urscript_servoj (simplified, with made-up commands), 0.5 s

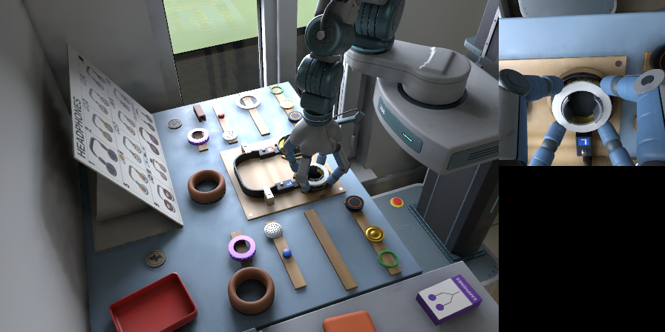R joints 49 -90 21 132 0 27 -2, 387 61 30, 0 -1 -100, 73 68 -1, 67, tips 0 -43 157, 43 0 157, 0 43 157, -43 0 157. Torso joints 552. Camera 716 716 768, -19 -69 -70, -95 31 -5
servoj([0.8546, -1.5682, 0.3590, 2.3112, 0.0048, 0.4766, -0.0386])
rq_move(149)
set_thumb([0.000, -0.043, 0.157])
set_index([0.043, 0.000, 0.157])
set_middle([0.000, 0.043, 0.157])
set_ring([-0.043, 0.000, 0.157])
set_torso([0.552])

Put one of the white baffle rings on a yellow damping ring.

servoj([0.8713, -1.5859, 0.3683, 2.3002, 0.0052, 0.4765, -0.0381])
rq_move(132)
set_thumb([0.000, -0.049, 0.157])
set_index([0.049, 0.000, 0.157])
set_middle([0.000, 0.048, 0.157])
set_ring([-0.048, 0.000, 0.157])
